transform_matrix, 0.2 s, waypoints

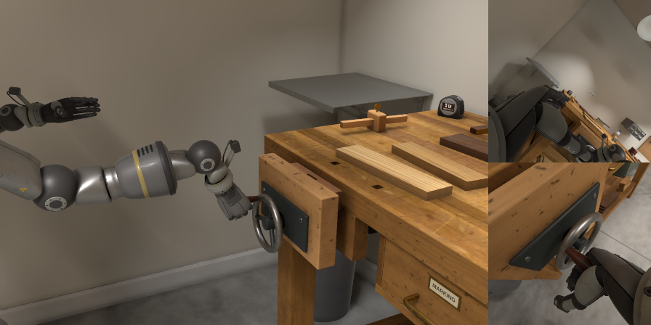R 814 -107 796, 34 67 -66, 35 -74 -57, 0, tips 12 11 104, 24 16 62, 6 31 54, -9 32 49, -18 31 46. L 507 228 1004, 47 -88 4, -87 -47 -13, 81, tips 13 10 103, 18 -89 104, 3 -89 105, -11 -90 102, -24 -88 86. Camera 365 -1137 1335, 38 86 -35, 91 -41 -1
right matrix: 0.870 0.354 0.343 0.814 0.039 -0.743 0.669 -0.107 0.491 -0.568 -0.660 0.796; gripper: 0.000; thumb: 0.012 0.011 0.104; index: 0.024 0.016 0.062; middle: 0.006 0.031 0.054; ring: -0.009 0.032 0.049; little: -0.018 0.031 0.046
left matrix: -0.133 -0.872 0.471 0.507 -0.025 -0.472 -0.881 0.228 0.991 -0.129 0.041 1.004; gripper: 0.081; thumb: 0.013 0.010 0.103; index: 0.018 -0.089 0.104; middle: 0.003 -0.089 0.105; ring: -0.011 -0.090 0.102; little: -0.024 -0.088 0.086

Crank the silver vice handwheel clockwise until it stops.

right matrix: 0.870 0.352 0.345 0.814 0.045 -0.753 0.657 -0.142 0.491 -0.556 -0.671 0.808; gripper: 0.001; thumb: 0.013 0.011 0.105; index: 0.024 0.015 0.060; middle: 0.006 0.033 0.051
left matrix: -0.133 -0.872 0.471 0.506 -0.025 -0.472 -0.881 0.229 0.991 -0.129 0.041 1.004
